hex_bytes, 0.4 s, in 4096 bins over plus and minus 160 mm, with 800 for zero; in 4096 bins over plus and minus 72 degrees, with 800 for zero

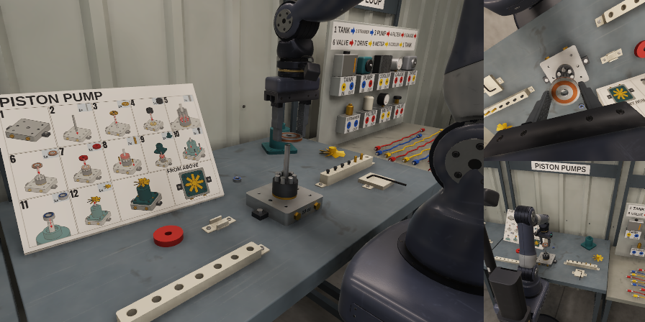R 106 173 656, 0 100 0, -86 0 -52, 56. Base. Camera 352, 0 34 94, 100 -1 0

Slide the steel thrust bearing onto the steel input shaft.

7FD7FC846800800800903800800800
